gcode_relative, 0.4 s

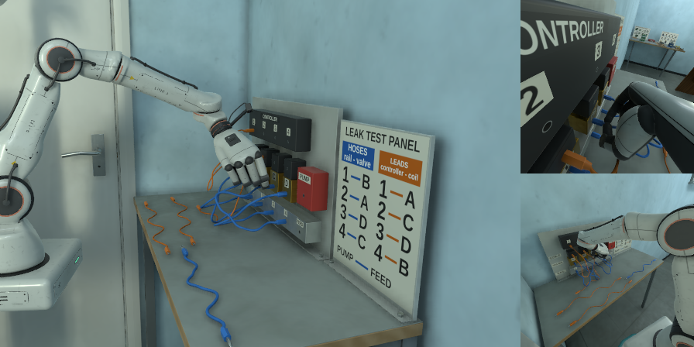R 710 108 124, 42 9 -90, 23 -97 0, 0, tips 24 56 154, 26 76 158, 9 64 89, -14 61 79, -31 59 72. Base. Camera 544 -1131 436, 12 97 -21, 99 -12 2

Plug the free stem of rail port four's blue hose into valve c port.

G91 G1 X0.4 Y0.2 Z0.1 A-0.1 B0.3 C0.0 S2.6
M100 (thumb) -3.2 -35.5 14.5
M100 (index) -7.0 37.2 16.1
M100 (middle) -1.0 -1.5 13.6
M100 (ring) 0.2 -5.7 10.9
M100 (little) 0.2 -2.5 10.2
M100 (base) -0.4 0.0 0.0
